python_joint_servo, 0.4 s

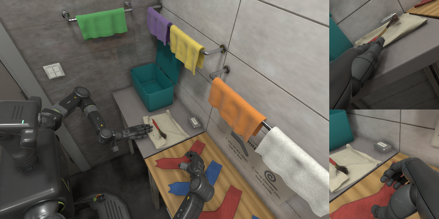R joints 69 41 -51 79 -77 59 -172, 588 -122 929, -24 64 -73, 89 45 11, 47, tips 15 16 124, 21 78 125, 4 78 125, -13 78 121, -28 80 109. L joints 69 56 -100 132 -11 -74 105, 464 166 794, 46 -11 -88, -89 -6 -46, 29, tips 55 -104 74, 26 -142 99, 4 -154 101, -18 -145 97, -40 -121 88. Torso joints 216. Base. Camera 310 -476 1755, 30 61 -73, 90 -44 0
right.servo_j([1.206, 0.712, -0.884, 1.387, -1.347, 1.030, -3.002])
right.gripper.move(0.047)
right.move_thumb(0.015, 0.016, 0.124)
right.move_index(0.021, 0.078, 0.125)
right.move_middle(0.004, 0.078, 0.125)
right.move_ring(-0.013, 0.078, 0.121)
right.move_little(-0.028, 0.080, 0.109)
left.servo_j([1.208, 0.971, -1.746, 2.302, -0.195, -1.298, 1.831])
left.gripper.move(0.029)
left.move_thumb(0.055, -0.104, 0.074)
left.move_index(0.026, -0.142, 0.099)
left.move_middle(0.004, -0.154, 0.101)
left.move_ring(-0.018, -0.145, 0.097)
left.move_little(-0.040, -0.121, 0.088)
torso.move(0.216)
base.move(0.000, 0.000, 0.000)

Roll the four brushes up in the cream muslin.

right.servo_j([1.207, 0.711, -0.884, 1.386, -1.346, 1.031, -3.003])
right.move_middle(0.004, 0.077, 0.125)
right.move_little(-0.027, 0.080, 0.109)
left.servo_j([1.219, 0.962, -1.731, 2.266, -0.166, -1.267, 1.822])
left.gripper.move(0.026)
left.move_index(0.026, -0.142, 0.098)
left.move_middle(0.004, -0.151, 0.103)
left.move_little(-0.040, -0.123, 0.085)
